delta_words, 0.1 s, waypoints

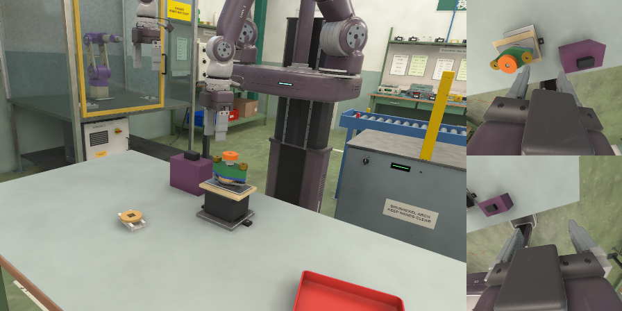R -295 68 1122, -1 100 1, -77 -1 64, 94. L -36 220 846, -1 100 0, -52 -1 85, 56. Base. Camera 438, 2 31 95, 100 -7 0

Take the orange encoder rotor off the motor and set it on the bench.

R right 0 tipaway 0 L right 42 near 57 cw 14 B499500500
